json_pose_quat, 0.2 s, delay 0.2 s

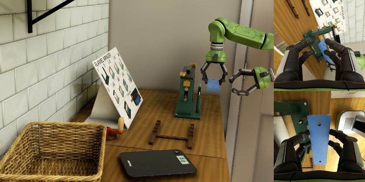R 600 -165 1041, 0 0 -100, -100 0 0, 48, tips 18 -31 146, 18 33 146, -18 32 146, -18 -31 146. L 517 -13 1064, 93 0 -36, 33 -40 86, 27, tips 19 22 147, 18 -22 146, -18 -22 146, -18 22 147. Base. Camera 666 1589 1442, 16 -95 -26, -98 -18 5
{"right": {"position": [0.600, -0.165, 1.041], "rotation": [0.002, -0.707, 0.707, -0.001], "gripper": 0.048, "thumb": [0.018, -0.031, 0.146], "index": [0.018, 0.033, 0.146], "middle": [-0.018, 0.032, 0.146], "ring": [-0.018, -0.031, 0.146]}, "left": {"position": [0.517, -0.013, 1.064], "rotation": [0.310, 0.689, 0.453, 0.472], "gripper": 0.027, "thumb": [0.019, 0.022, 0.147], "index": [0.018, -0.022, 0.146], "middle": [-0.018, -0.022, 0.146], "ring": [-0.018, 0.022, 0.147]}, "base": [0.000, 0.000, 0.000]}

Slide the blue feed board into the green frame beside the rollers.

{"right": {"rotation": [0.002, -0.707, 0.707, 0.000], "gripper": 0.033, "thumb": [0.018, -0.010, 0.139], "index": [0.018, 0.000, 0.135], "middle": [-0.018, 0.000, 0.135], "ring": [-0.018, 0.000, 0.135]}, "left": {"position": [0.523, -0.080, 1.038], "rotation": [0.466, 0.538, 0.495, 0.498], "gripper": 0.028, "thumb": [0.019, 0.021, 0.146], "index": [0.018, -0.022, 0.147], "ring": [-0.018, 0.022, 0.146]}}
